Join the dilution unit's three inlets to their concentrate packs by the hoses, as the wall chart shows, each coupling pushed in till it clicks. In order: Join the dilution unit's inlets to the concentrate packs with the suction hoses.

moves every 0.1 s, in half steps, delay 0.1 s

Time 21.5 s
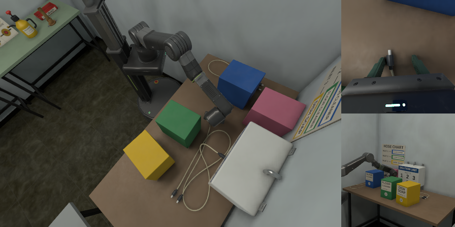C564 R531737340513592537594500467069e486633388

R497502501500500500460
R497502501500500500460
R497502501500500500460
R497502501500500500460
R499502502500500500460
R500502504500500500470
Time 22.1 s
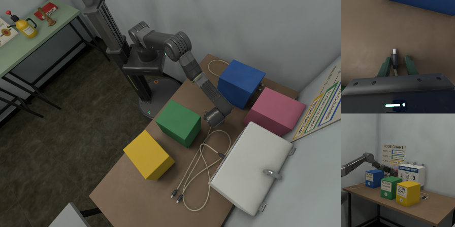C564 R531737339513592537594500467030e486633388

R498502504
hold
R498492504500502500500
R498472504499502502500
R496442505496502503500
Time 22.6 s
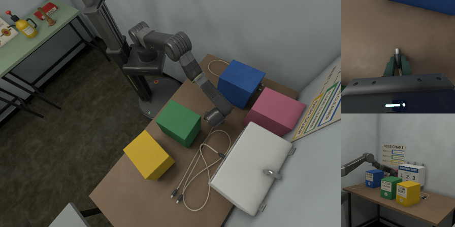C564 R531736339513592537594500466016e486633388

R493416506494506508500
R484408510492514512500
R474410517489520515500
R459424527488528512500
R445446538489538508500
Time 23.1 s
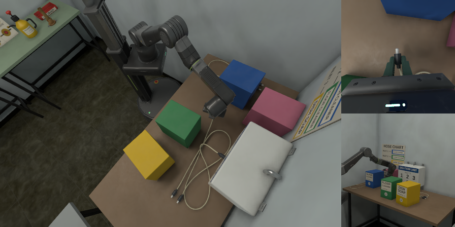C564 R528717341509595530590505457016e483616395

R429470548492544503500
R419490555492548498500
R416502560491552496500
R416508562492552494500
R416510562492552494500
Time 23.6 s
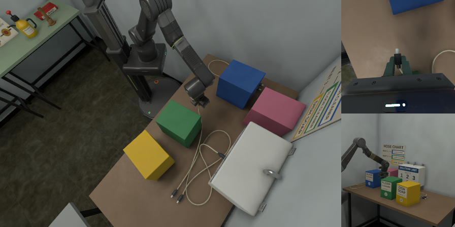C564 R509710354517597516564501423016e468592409

R416512560492552494500
R415512555492554494500
R411512544494554493500
R408510527498554490500
R403510505501554489500
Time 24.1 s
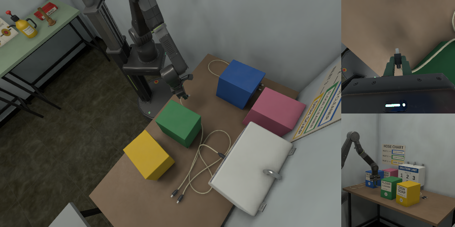C564 R486713368528596497518492402016e455579419

R399510484502552490500
R402510465504550491500
R406512451504546491500
R410514442504544491500
R420516440503540493500
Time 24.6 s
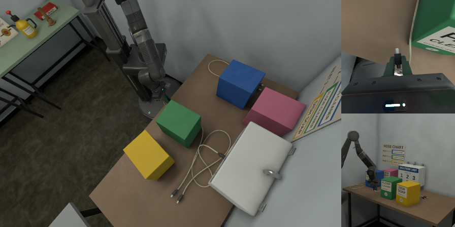C564 R460716362533593485470495405016e440578413

R438520440503534495500
R464524445502528496500
R491528454501518498500
R510528465498510499500
R518522475498504499500
